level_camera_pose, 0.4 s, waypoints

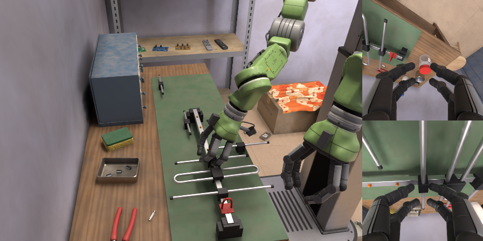R 71 599 653, -43 90 -11, 16 -5 -99, 28, tips 18 -24 145, 18 20 146, -18 16 146, -18 -14 146. L 245 474 416, -34 91 -25, 59 0 -81, 30, tips 19 23 147, 18 -23 146, -18 -22 146, -18 22 146. Base. Camera 683, 0 58 81, 100 1 0
R518650413457590489516495401028t500500500i500500500m500500500r500500500 L561619354466591475559500419030t500500500i500500500m500500500r500500500 B500500500

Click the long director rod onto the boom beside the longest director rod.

R529640424457590490516497401030t500501501i500503501m500507501r500492500
